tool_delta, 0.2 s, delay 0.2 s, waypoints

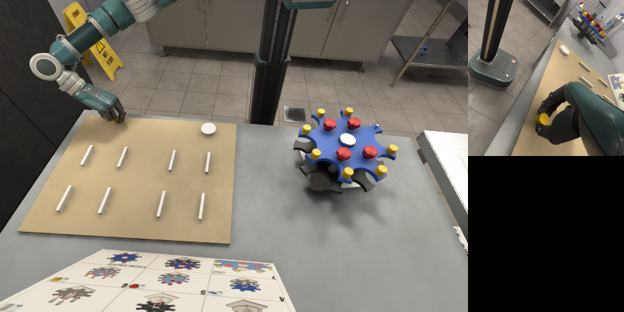R -390 580 576, 2 100 -1, 99 -2 -11, 16, tips 15 30 125, 24 60 126, 7 62 126, -10 40 66, -21 39 60. Base. Camera 611, 3 81 59, 100 -4 0

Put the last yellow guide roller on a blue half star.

R500502488500500500485t501515495i499494497m499495497r500500496l501501496 B500500500
